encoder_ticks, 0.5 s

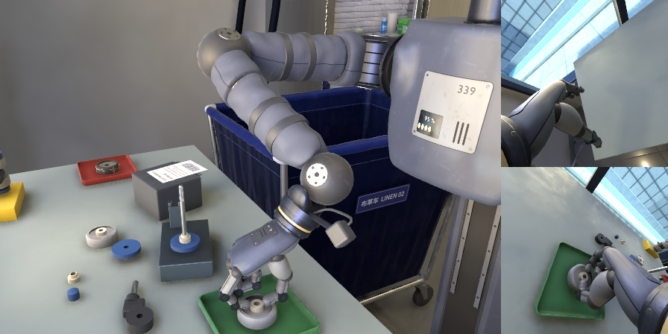R joints 97 11 -116 108 56 -84 124, 492 -10 18, 0 -1 -100, 94 -33 0, 9, tips 17 30 107, 18 63 107, 6 45 64, -10 42 58, -22 41 52. L joints 41 64 -6 122 67 -103 31, 466 363 229, 0 0 -100, -100 0 0, 96, tips 15 12 123, 21 -106 124, 4 -106 125, -13 -107 122, -28 -104 102. Torso joints 632. Base. Camera 764 430 465, -48 -79 -39, -85 52 -1
3156,2170,731,3278,2689,1094,3462,9,17,30,107,18,63,107,6,45,64,-10,42,58,-22,41,52,2517,2773,1983,3432,2808,880,2405,96,15,12,123,21,-106,124,4,-106,125,-13,-107,122,-28,-104,102,632,0,0,2048

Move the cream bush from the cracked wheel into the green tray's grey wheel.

3173,2176,744,3287,2707,1086,3454,11,17,28,106,18,64,107,6,44,69,-10,41,60,-22,41,55,2515,2773,1984,3432,2807,881,2405,96,15,12,123,21,-106,124,4,-106,125,-13,-107,122,-28,-104,102,633,0,0,2048
